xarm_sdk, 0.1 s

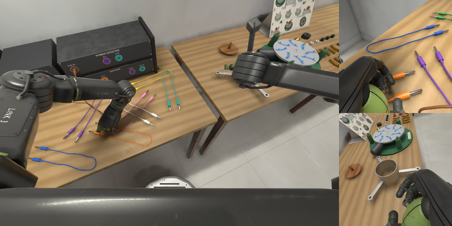R 523 -243 269, 71 23 -67, 17 -97 -17, 14, tips 17 27 106, 17 68 108, 6 44 74, -10 40 66, -22 39 59. L 409 317 26, 12 51 -85, 97 -24 0, 14, tips 17 -26 106, 18 -67 108, 6 -43 75, -10 -40 66, -21 -39 60. Base. Head 0 58. Camera 92 -1 640, 52 0 -85, 0 -100 0
right.set_servo_cartesian([523.0, -243.1, 268.8, -166.0, -46.4, -0.6])
right.set_gripper_position(125)
right.move_thumb(16.7, 26.5, 106.4)
right.move_index(17.1, 67.7, 107.8)
right.move_middle(6.0, 43.6, 74.5)
right.move_ring(-9.9, 40.1, 65.8)
right.move_little(-21.7, 39.3, 59.1)
left.set_servo_cartesian([409.2, 317.5, 26.5, -179.8, -31.7, 76.3])
left.set_gripper_position(127)
left.move_thumb(16.8, -25.9, 106.0)
left.move_index(17.5, -67.0, 107.6)
left.move_middle(6.1, -43.4, 74.6)
left.move_ring(-10.0, -40.2, 66.3)
left.move_little(-21.3, -39.0, 59.9)
base.move(0.0, 0.0, 0.0)
head.move(0.1, 58.3)

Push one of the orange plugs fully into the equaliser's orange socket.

right.set_servo_cartesian([523.0, -243.0, 268.8, -166.0, -46.4, -0.6])
right.set_gripper_position(127)
right.move_index(17.0, 67.5, 107.7)
right.move_middle(6.0, 43.6, 74.4)
right.move_ring(-9.9, 39.9, 65.6)
right.move_little(-21.5, 39.5, 58.3)
left.set_servo_cartesian([412.2, 324.2, 11.5, -180.3, -31.9, 77.0])
left.set_gripper_position(129)
left.move_thumb(16.8, -25.8, 106.0)
left.move_index(17.5, -67.1, 107.6)
left.move_middle(6.1, -43.4, 75.1)
left.move_ring(-9.3, -40.3, 66.4)
left.move_little(-20.6, -39.1, 59.9)
base.move(-0.1, 0.0, 0.0)
